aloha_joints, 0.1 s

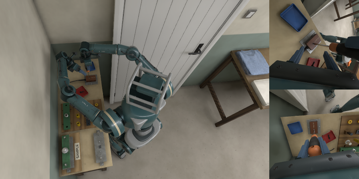R joints 121 -14 -123 48 -40 86 159, 510 84 195, -1 1 -100, -95 32 1, 33. L joints 98 20 -108 47 140 -96 128, 541 123 108, -40 -42 -81, -87 -11 49, 66. Torso joints 341. Base. Camera -178 415 1307, 27 -39 -88, -63 -76 15
[1.713, 0.350, -1.888, 0.818, 2.437, -1.677, 2.232, 0.60, 2.118, -0.243, -2.148, 0.829, -0.695, 1.494, 2.770, 0.30, 0.341, 0.000, 0.000, 0.000]

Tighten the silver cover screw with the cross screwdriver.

[1.714, 0.351, -1.888, 0.821, 2.437, -1.676, 2.234, 0.60, 2.117, -0.245, -2.130, 0.810, -0.710, 1.520, 2.675, 0.00, 0.341, 0.000, 0.000, 0.000]
